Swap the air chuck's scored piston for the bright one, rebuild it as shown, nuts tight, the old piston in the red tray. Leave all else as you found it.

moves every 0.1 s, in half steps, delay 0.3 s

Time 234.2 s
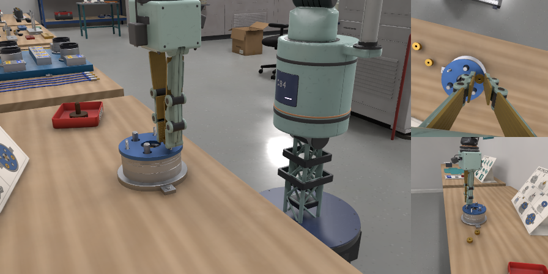C522 R482568430500600500553500415023e531413511

hold
R500502500500534500500
R500504500500568500500
R500504500500580500500
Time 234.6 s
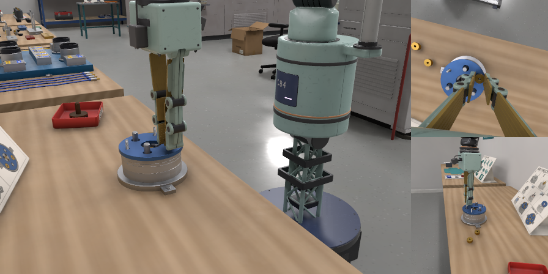C522 R482568430500600500553500415023e531413511

R499502502500580500500
R499502502500580500500
R500502500500578500500
R500502500500578500500
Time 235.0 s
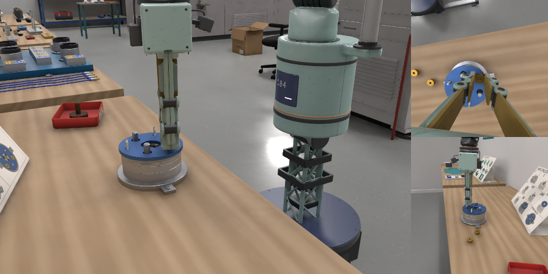C522 R482568430500600500515500401023e531413511

R500502500500580500500
R500504500500580500500
R500504500500580500500
R500504500500578500500
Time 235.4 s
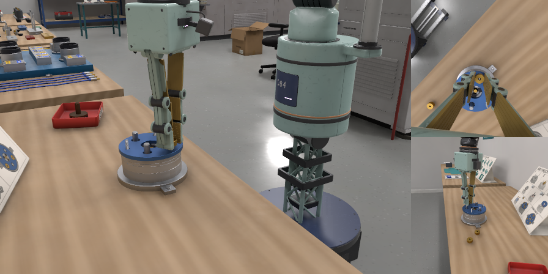C522 R482568430500600500450500414023e531413511

R500504500500580500500
R500502500500580500500
R500502500500578500500
R500502500500580500500
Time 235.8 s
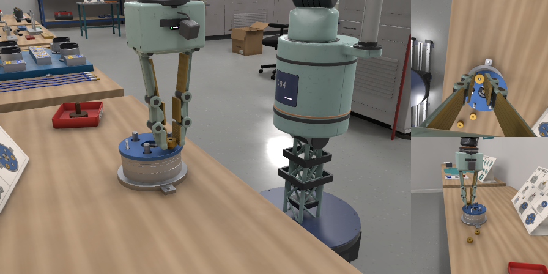C522 R482568430500600500409500458023e531413511

R500504500500580500500
R500504500500578500500
R500504500500578500500
R500504500500578500500
